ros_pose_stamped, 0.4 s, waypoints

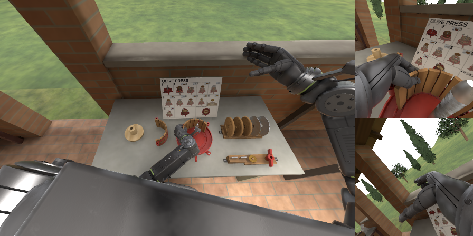R 456 -116 602, -6 100 -4, 98 7 18, 81, tips 13 -10 103, 18 89 104, 3 90 105, -11 90 102, -24 88 86. L 477 48 140, 68 -19 -71, -31 -95 -4, 2, tips 13 -32 104, 18 -46 105, 2 -45 105, -10 -41 102, -23 -42 92. Base. Camera 123 13 774, 54 11 -83, 20 -98 0
right_pose: {position: {x: 0.4558, y: -0.1156, z: 0.6017}, orientation: {x: -0.445, y: -0.569, z: -0.518, w: 0.459}}
right_gripper: {position: 0.0806}
right_thumb: {thumb_x: 0.0125, thumb_y: -0.0103, thumb_z: 0.1033}
right_index: {index_x: 0.0178, index_y: 0.0890, index_z: 0.1043}
right_middle: {middle_x: 0.0033, middle_y: 0.0896, middle_z: 0.1053}
right_ring: {ring_x: -0.0106, ring_y: 0.0899, ring_z: 0.1022}
right_little: {little_x: -0.0236, little_y: 0.0879, little_z: 0.0857}
left_pose: {position: {x: 0.4766, y: 0.0477, z: 0.1405}, orientation: {x: 0.910, y: -0.154, z: 0.381, w: 0.042}}
left_gripper: {position: 0.0016}
left_thumb: {thumb_x: 0.0129, thumb_y: -0.0317, thumb_z: 0.1043}
left_index: {index_x: 0.0178, index_y: -0.0464, index_z: 0.1054}
left_middle: {middle_x: 0.0024, middle_y: -0.0455, middle_z: 0.1048}
left_ring: {ring_x: -0.0098, ring_y: -0.0413, ring_z: 0.1018}
left_little: {little_x: -0.0232, little_y: -0.0424, little_z: 0.0921}
base: {forward: 0.0000, left: 0.0000, turn_left: 0.000}

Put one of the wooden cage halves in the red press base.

right_pose: {position: {x: 0.4554, y: -0.1158, z: 0.6018}, orientation: {x: -0.445, y: -0.570, z: -0.517, w: 0.458}}
left_pose: {position: {x: 0.4820, y: 0.0456, z: 0.1481}, orientation: {x: 0.900, y: -0.198, z: 0.384, w: 0.062}}
left_gripper: {position: 0.0000}
left_thumb: {thumb_x: 0.0144, thumb_y: -0.0658, thumb_z: 0.0852}
left_index: {index_x: 0.0159, index_y: -0.0233, index_z: 0.0924}
left_middle: {middle_x: 0.0040, middle_y: -0.0366, middle_z: 0.1005}
left_ring: {ring_x: -0.0092, ring_y: -0.0362, ring_z: 0.0998}
base: {forward: 0.0001, left: 0.0000, turn_left: 0.000}
